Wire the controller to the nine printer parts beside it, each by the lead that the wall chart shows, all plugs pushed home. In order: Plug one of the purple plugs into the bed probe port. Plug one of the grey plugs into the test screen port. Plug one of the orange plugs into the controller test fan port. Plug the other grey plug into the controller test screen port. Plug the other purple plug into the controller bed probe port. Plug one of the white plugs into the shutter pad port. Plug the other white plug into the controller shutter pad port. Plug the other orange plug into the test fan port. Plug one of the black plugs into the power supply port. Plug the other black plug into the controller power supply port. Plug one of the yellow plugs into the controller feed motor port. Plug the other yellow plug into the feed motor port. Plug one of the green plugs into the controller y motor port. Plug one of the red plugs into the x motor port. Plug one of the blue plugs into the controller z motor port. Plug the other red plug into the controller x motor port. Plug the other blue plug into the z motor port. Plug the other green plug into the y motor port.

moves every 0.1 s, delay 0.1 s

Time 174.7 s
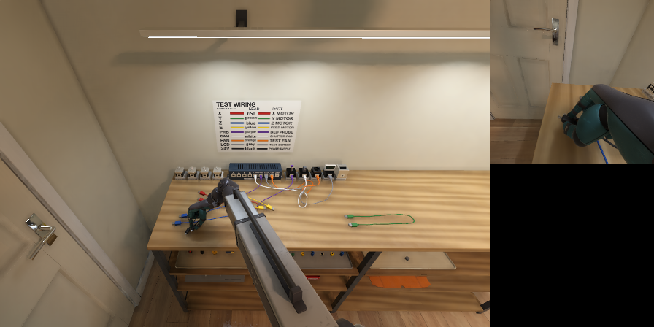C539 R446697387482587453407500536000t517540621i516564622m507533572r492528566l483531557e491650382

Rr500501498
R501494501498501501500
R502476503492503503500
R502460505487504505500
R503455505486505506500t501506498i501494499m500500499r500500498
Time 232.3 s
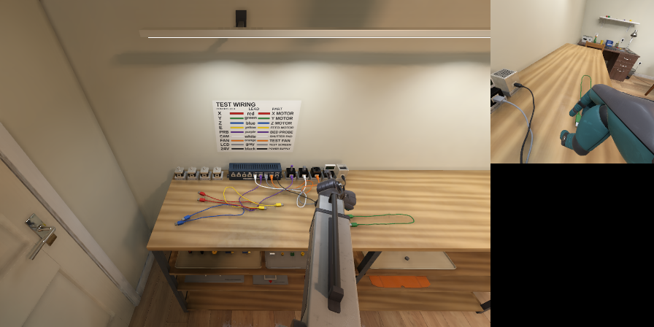C539 R608687416509588547598501481014t515524622i515570623m507537587r491531578l482532571e569640372

R521497496502529499500
R513498498501519499500
hold
R500500501
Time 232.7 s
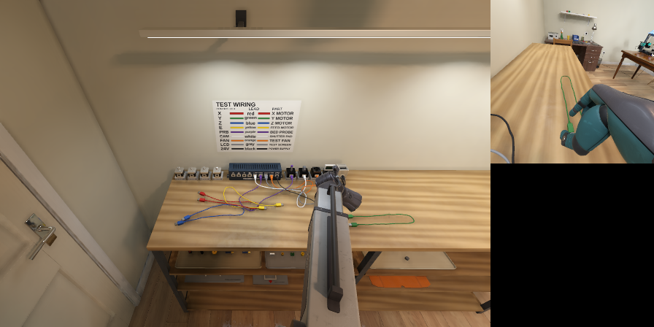C539 R614686414522587545589501454014t515524622i515570623m507537587r491531578l482532571e570640378

hold
B500501500
B502505500
B506511500
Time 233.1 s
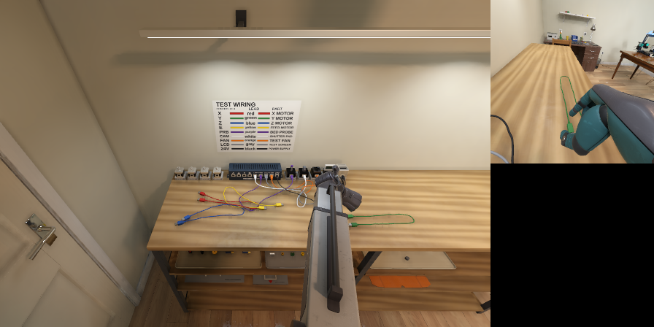C539 R614686414523587544589500454014t515524622i515570623m507537587r491531578l482532571e570640379

B511519500
B515528500
B518536500
B522542500
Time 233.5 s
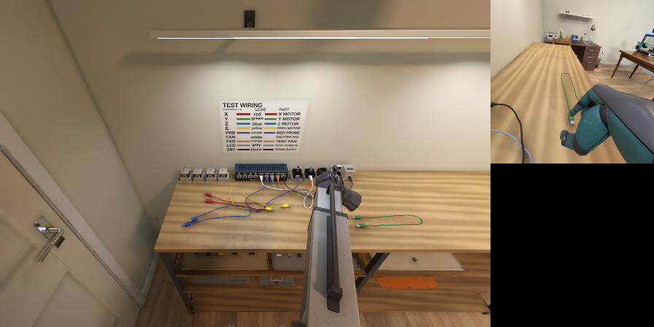C540 R611692411523587544589500454014t515524622i515570623m507537587r491531578l482532571e568645376

B525548500
B527553500
B530557500
B532560500
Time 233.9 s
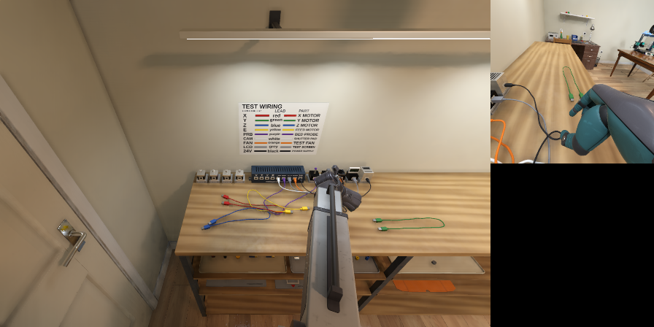C540 R611692411523587544589500454014t515524622i515570623m507537587r491531578l482532571e570646375

B532561500
B532562500
B532561500
B531559500
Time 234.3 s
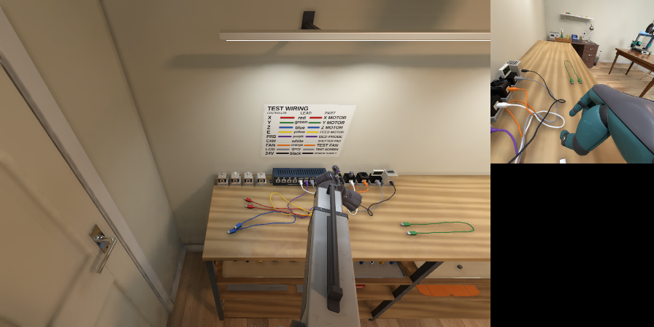C539 R613686413523587544588500453014t515524622i515570623m507537587r491531578l482532571e572639377

B529556499
B527552499
B524546500
B521540500
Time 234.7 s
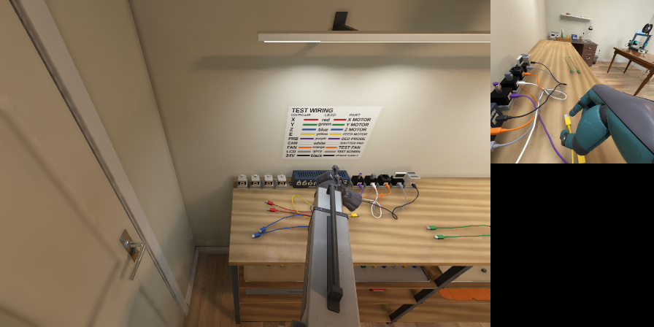C539 R609691413523587544589500454014t515524622i515570623m507537587r491531578l482532571e568645377

B518534500
B513526500
B509517500
B505508500
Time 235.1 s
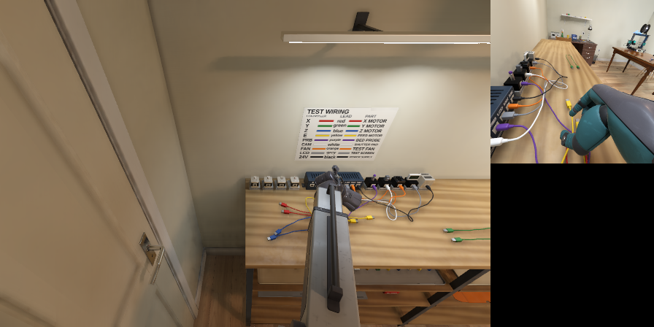C539 R619687415523587544589500454014t515524622i515570623m507537587r491531578l482532571e575641379

hold
hold
hold
hold
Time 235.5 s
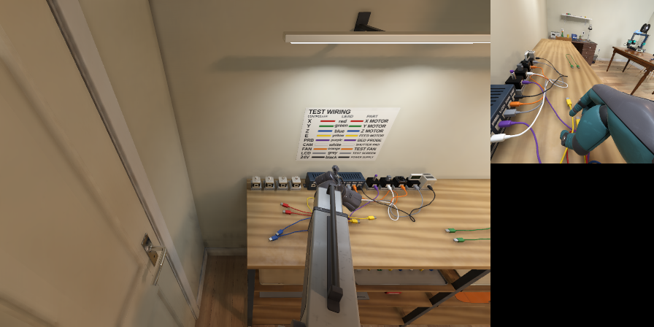C539 R616688413523587544589500454014t515524622i515570623m507537587r491531578l482532571e571642377

R501500500500502500500
R507502498500511500500
R514505497500521500500
R517506497500525500500
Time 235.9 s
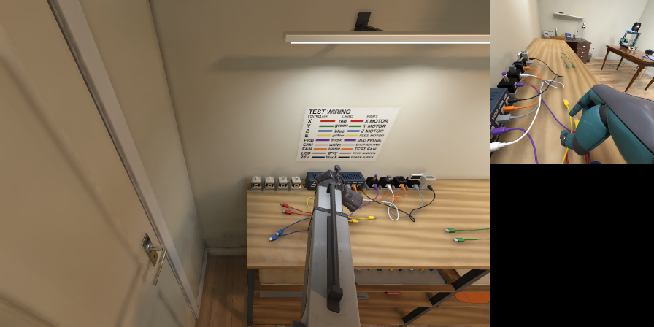C539 R618688412527587542583500445014t515524622i515570623m507537587r491531578l482532571e572642379

R519506496500527500500
R520506495499528500500
R520507496499529500500
R520507496500529500500
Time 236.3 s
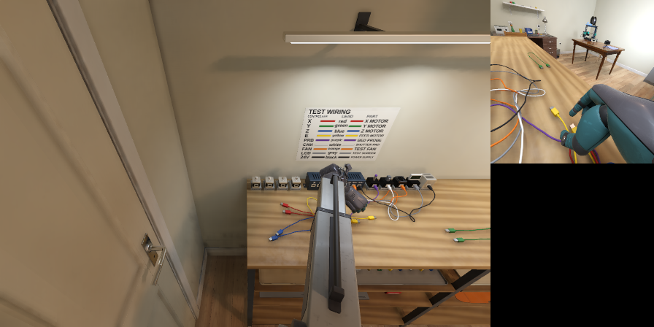C539 R627691409542587528555500416014t515524622i515570623m507537587r491531578l482532571e579644392

R519506496500527500500
R516508497499523500500
R513510498499519500500
R509513499500512500500
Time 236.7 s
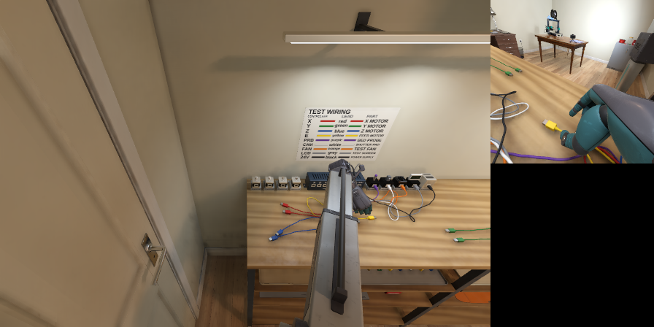C539 R635694407549587510520500402014t515524622i515570623m507537587r491531578l482532571e592647405

R505514499500506500500
R502510499500503500500
R500505500
hold
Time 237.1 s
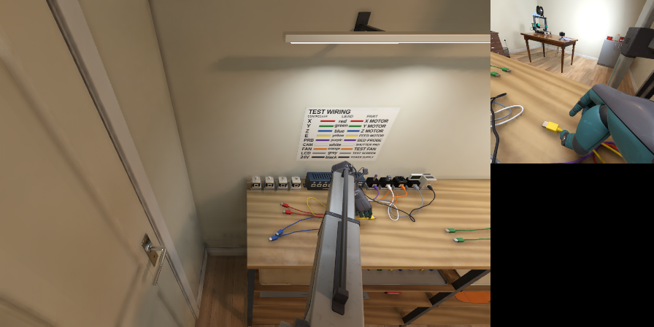C539 R637699406550586506511500401014t515524622i515570623m507537587r491531578l482532571e597652408

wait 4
R499500501
hold
hold
hold
R506507501
R512515502499499500500
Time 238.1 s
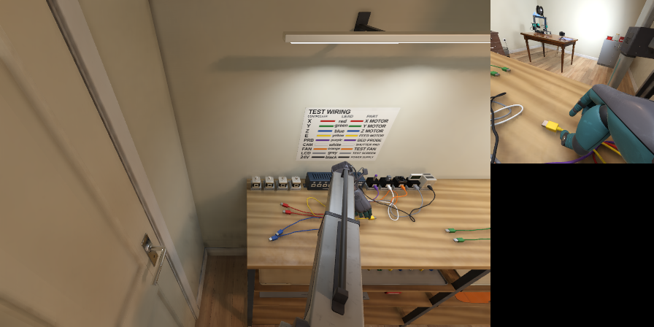C539 R637699406550586506511500401014t515524622i515570623m507537587r491531578l482532571e597652408

R514518502499498500500
R512517502500498500500t501502500i500499500
R508514501t500505500i500495500
R505511501t500508500i500492499
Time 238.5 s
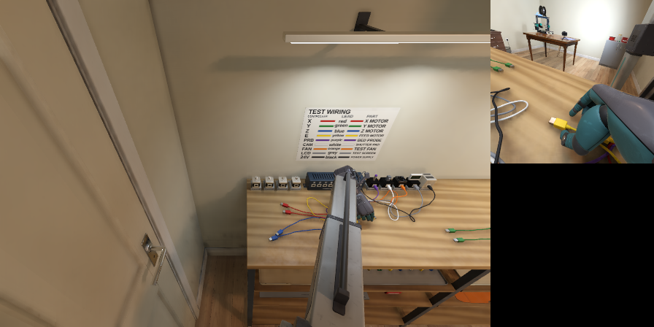C539 R643706407550587506513499401014t515524622i515570623m507537587r491531578l482532571e601659409

R502507501t500510500i501490499
R500504500t500502500i500498500
R499501500t501506498i501494499m500499497r500499497l501500498
Rt501513495i502488497m500498496r500499496l502499496
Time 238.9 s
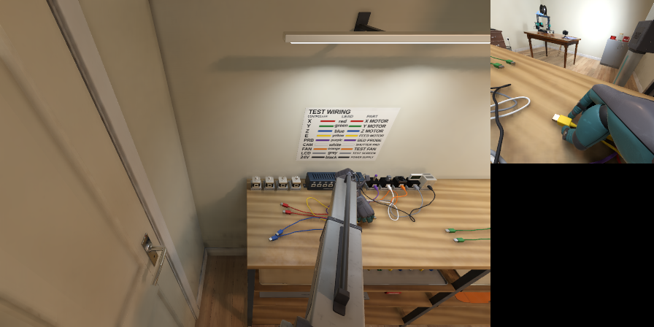C539 R644710407550586507513500401002t516532622i516562622m507537587r491531578l482532571e603662409

Rt501518493i503482494m500498496r500499496
Rt500511496i502489497m500498496r500499496l502499496
Rt500507498i501493498m500498496r500499496l501499496
Rm500499496r500499496l501499496
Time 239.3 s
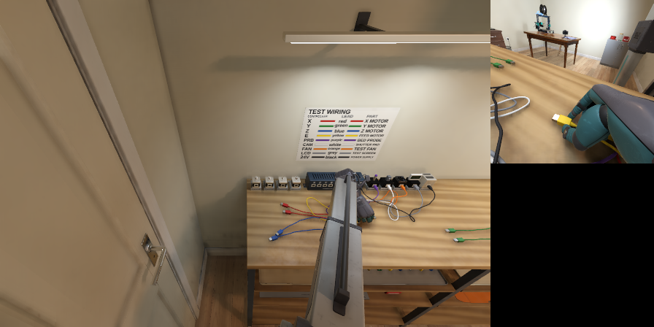C539 R644710407550587506513500401000t516534621i516560622m507534582r492530574l483531565e603662409

Rm500499496r500499496l501500496
Rm500499496r500499496l501500497
Rm500499496r500499496
Rm500499496r500499496l500500498
R499499500
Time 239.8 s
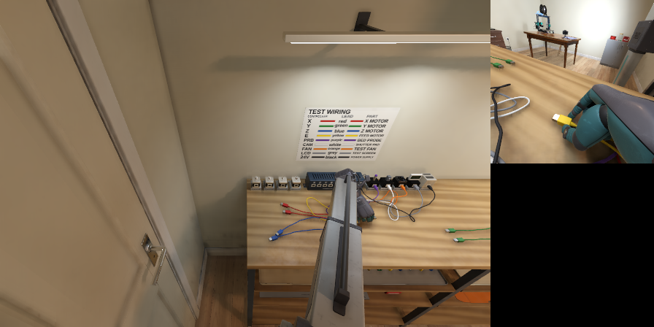C539 R644710407550587506513500401000t516534621i516560622m507533575r492529569l483530560e603662409

R499498500m500500497r500500497l500501499
R500495501
R500492501
R500489500m500500499r500501498
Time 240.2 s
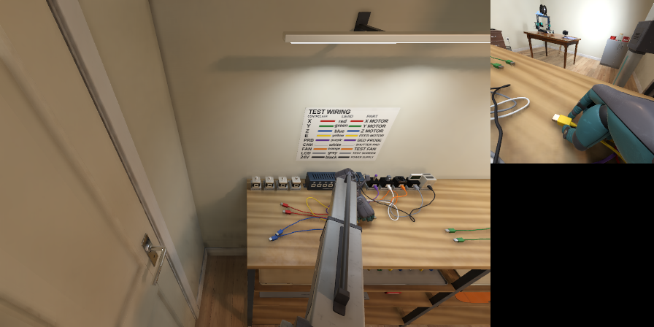C539 R644709407550587506513500401000t516534621i516560622m507533573r492528567l483531558e603661409

R499486500
R499484501
R499484501
R500487501
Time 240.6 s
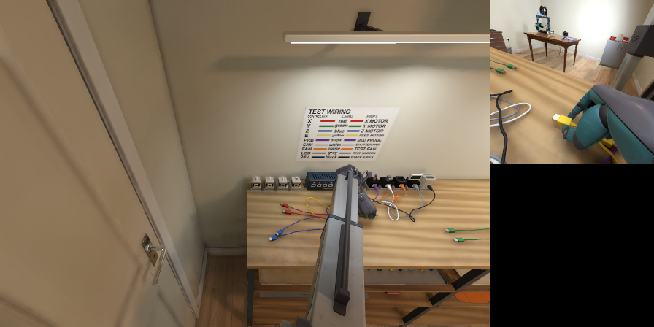C539 R644703407550587506513500401000t516534621i516560622m507533572r492529566l483531558e603656409

R500490501
hold
R499498500
hold
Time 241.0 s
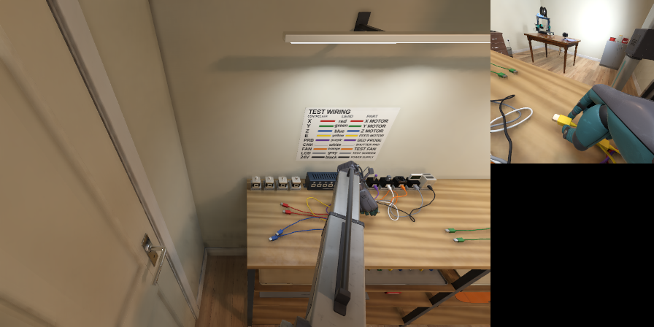C539 R644699407550587506513500401000t516534621i516560622m507533572r492529566l483531558e603652409

hold
R491497508500489500500
R482493515500477500500
R477491517500471500500t501508498r500500498l501500500
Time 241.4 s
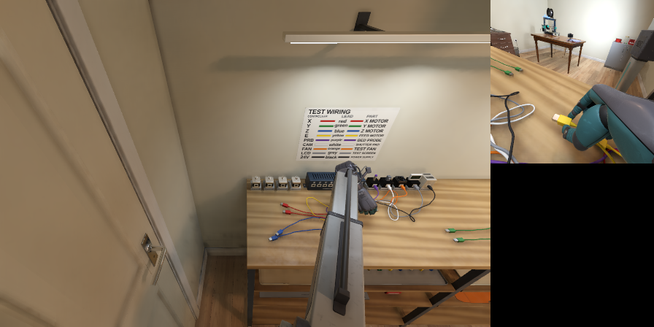C540 R640703412548587512525500403000t516534621i516560622m507533572r492529566l483531558e599656411

R476491518500469499500t501510497i501490498m500500499
R477492519500470499500t502512496i502488497r500500497
R478494518500471500500t502514495i502486496m500500498l501500500
R477496519501470500500t502515494i503485495
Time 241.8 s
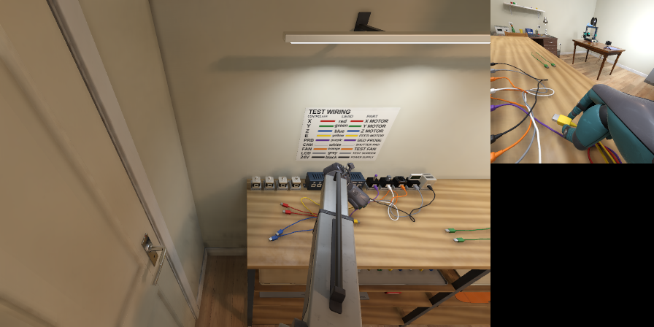C539 R632695417539587531563499422000t516534621i516560622m507533571r492529565l483531557e586649400

R477498519501470500500t502517494i503483495
R478499519501470500500
R479501519500471500500
R479503519500471500500
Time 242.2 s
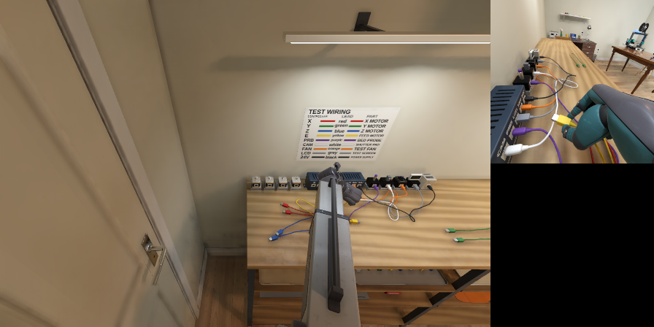C539 R622694426522587545590499456000t516534622i517559622m507533570r492529564l483531557e578647391

R479505520501471500500i501486495
R482506519501475500500t502516494i501487496
R486507517501481500500t502515494i502488496
R491511515501487501500t502517493i502485495
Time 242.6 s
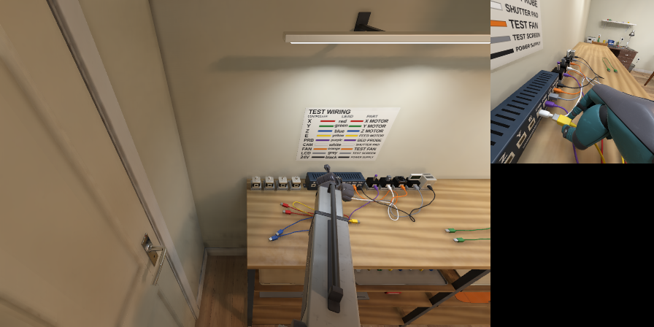C539 R613696434504587549600499493000t516534622i516560622m507533570r492529564l483531557e576649385

R495513514500493501500i503484495
R498512512i503483495
R499508510500499500500t502514495i502486496
R500504506t501508497i501491497
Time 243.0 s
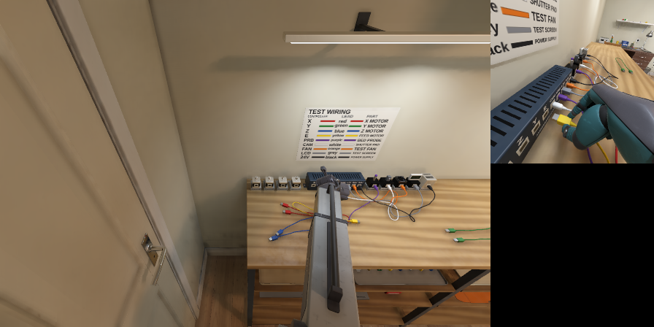C539 R611701439499587549600500502000t516535621i517560622m507533570r492529564l483531557e577653387

R500502503t501507498i500493498
Rm500500501
Rr499500499
Rl500500501
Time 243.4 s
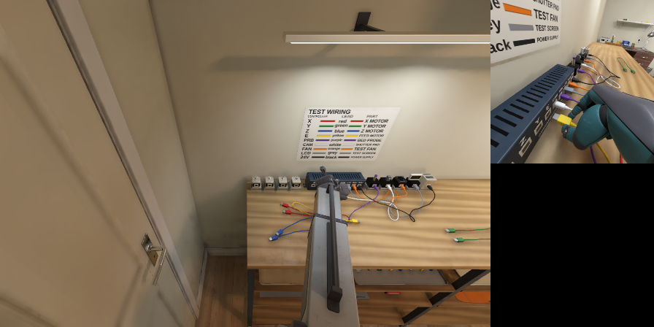C539 R611702440499587550600500502000t516534622i516561622m507533571r492529564l483531557e577654389

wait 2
R500499504
R500499506500499500500
R500500506
R500500505
R500500505
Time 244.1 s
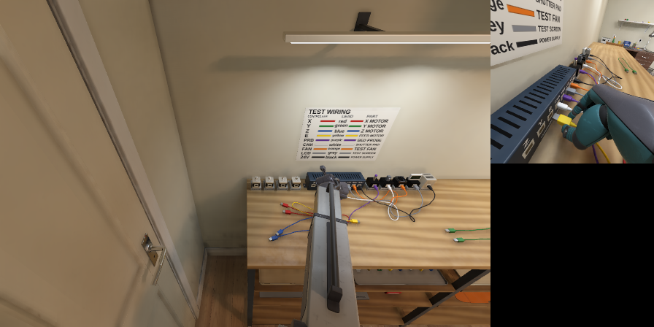C539 R612702442498587550600500503000t516534622i516561622m507533571r492529564l483531557e577654390

R500500505
R499500504
R499500503
hold
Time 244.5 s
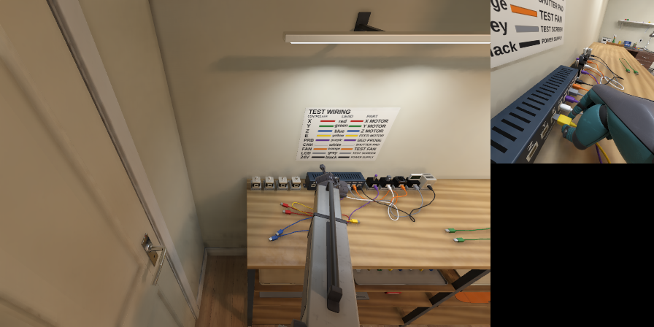C539 R612702443498587550600500503000t516534622i516561622m507533571r492529564l483531557e578654392

R500500502
hold
hold
Rt501509497i501491498
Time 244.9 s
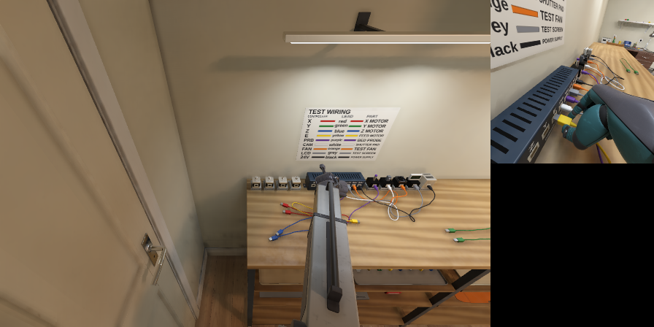C539 R612702444498587550600500503000t516534622i516561622m507533571r492529564l483531557e578654392

Rt502511496i502489497
Rt502513495i502487496
Rt502515495i502485496m500500499l501500500
Rt503519492i503481494
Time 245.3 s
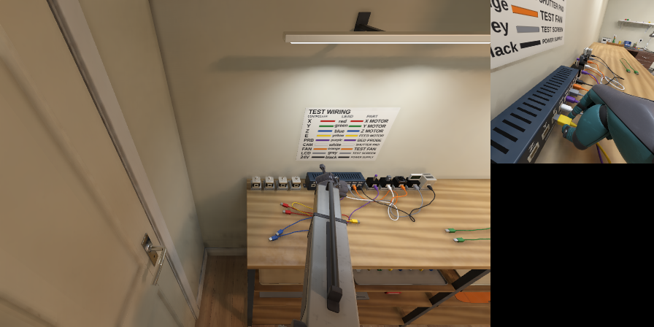C539 R612702444498587550600500503000t516534622i516560622m507533571r492529564l483531557e578654392

R499500503t502514495i502485496r500500498
R499501505t503517493i503483495
R498501507t503518492i503482494
R498501507t503520492i503481494
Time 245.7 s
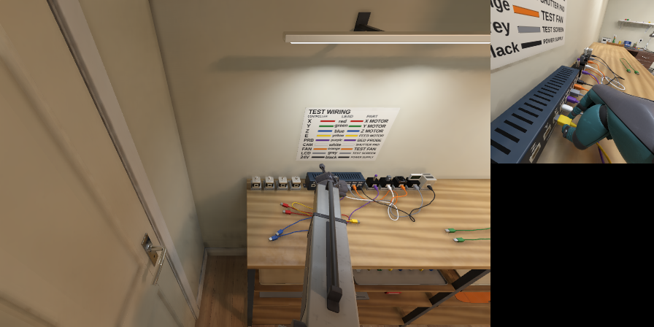C540 R607702446499587550600500503000t516534622i516560622m507533570r492529564l483531556e573654395

R498501507t503520491i503480493
R498501508t504521491i504478492
R497501509i504479493
R497502509i504477492
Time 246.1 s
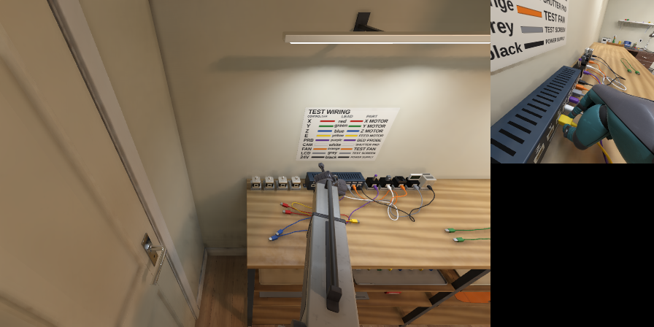C540 R607702448499587550600500503000t515536621i516561622m507533570r492529564l483531556e573654397

Rt504523489i504473489
R497501506t506522490i502472489
hold
R498501505t508524488i505468487
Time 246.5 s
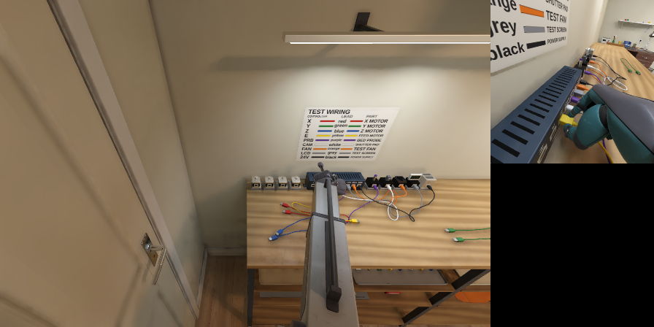C540 R606702449499587549600500502000t514537621i516562622m507533570r492529564l483531556e572654398

Rt509525488
Rt509524488i506470488
Ri506471489
Rt509523489i505473489
Rt507517493i504479493r500500499
R498501504t502506498i501493498
R499501503t500499500i499500500r499500500l499500500
R500501502i499500500r499500500l499500500
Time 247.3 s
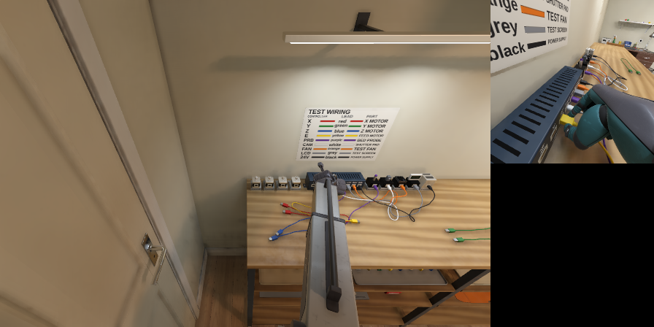C540 R606702450499587550600500503000t514537620i516564622m507533570r492529564l483531556e572654398

R501498498t500498500r500500499l501500500
R500486491500501500500i500499500r501500500l501500500
R500475486500502500500t500497500i500501500
R500476483500506500500t500494500i499504500m500500504r500500503l500500502
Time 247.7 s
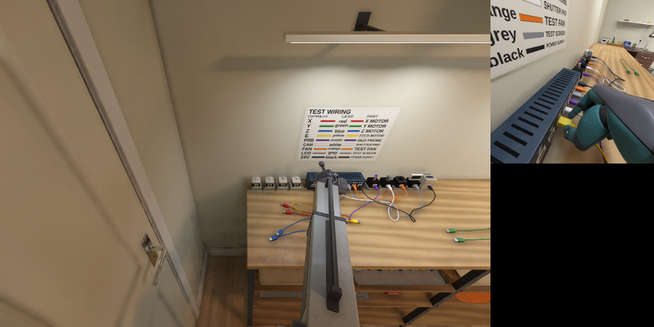C540 R611698445499587550600500502000t513535621i516564622m507533570r492529564l483531556e577652394

R500483483499512500500t501496501i500501500m500501505l500500508
R499492481498518500500t501494501i499503500m500502511r499501509l500499508
R500498478498524500500t501494501i500504500m500501506r499501506l500501509
R500500477498526501500m500500508r499501504l500501504
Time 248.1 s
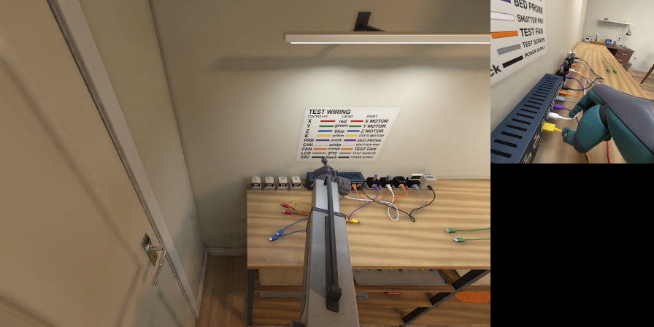C539 R612692437509587548598500482007t514529621i515567623m507534578r492529571l482530563e574645391

R500501477498527501500m499501506r500501503l500501502
R500502477498528501500t501499500r500501503l500501502
R500503476497530501500r500501503
R501502475497530501500m500501502r500501503l500501505
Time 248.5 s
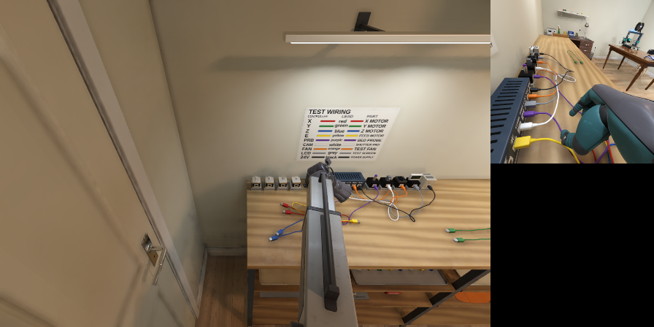C539 R613692426525588539583501445012t515525622i515570623m506535585r492530575l482531567e570645395

R501502475498530502500m500501502
R501502477498529502500l500501502
R501502478498528502500m500501501l500501501
R502503478498527502500
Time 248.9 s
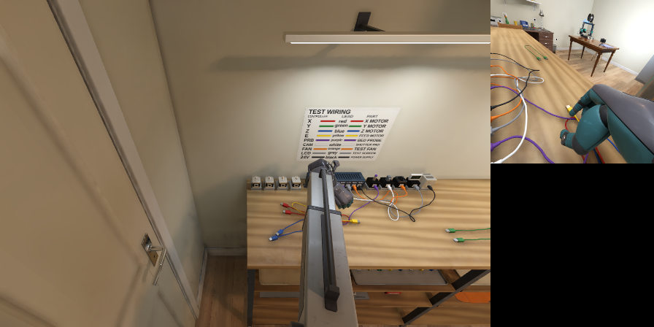C539 R614693415537590524553501415013t515525622i515570623m506536587r492531578l482532570e571645400

R502503477498527502500
R502504479498525502500
R501507484499521502500
R501512490499514501500
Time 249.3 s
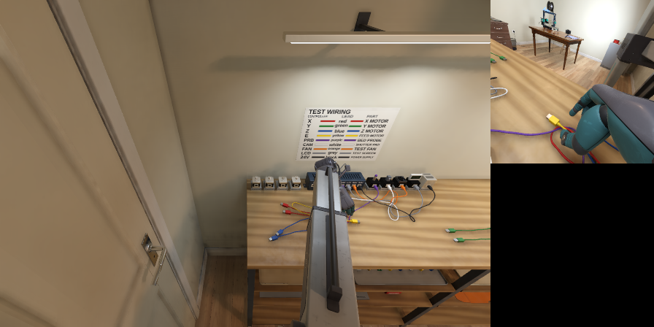C539 R615694405541591508518501402013t515525622i515570623m506536587r492531578l481533570e578645404

R501515494499508501500
R500511498
R500505500500501500500
R500502500500501500500
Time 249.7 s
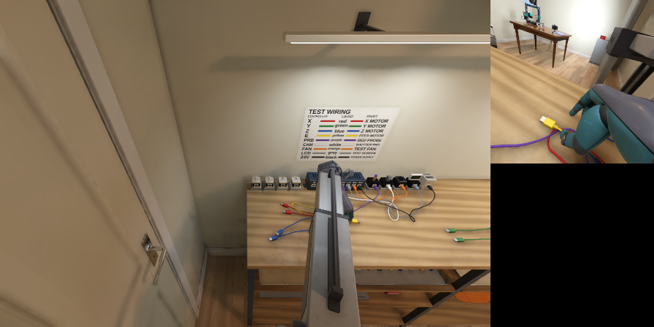C539 R615699402541591503508500400013t515525622i515570623m506536587r492531578l481533570e582649405

hold
hold
R499500501
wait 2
R506506500t500501500i500501500
R513512500t500503500i500498500
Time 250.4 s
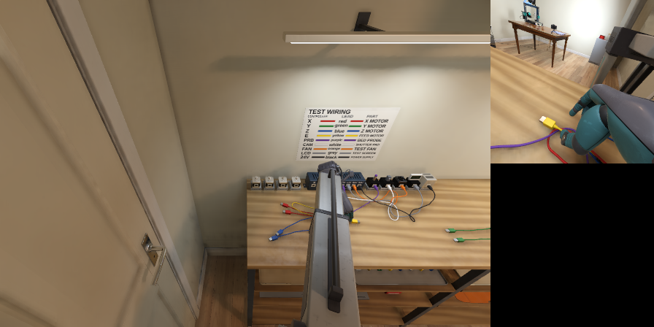C539 R615699402540591503507500400013t515525622i515570623m506536587r492531578l481533570e583651405

R515514500500501500500
R514513500
R511511501500501499500t500502500i500499500l501500500
R508510501t501507498i501494499m500499497r500499497l501499498
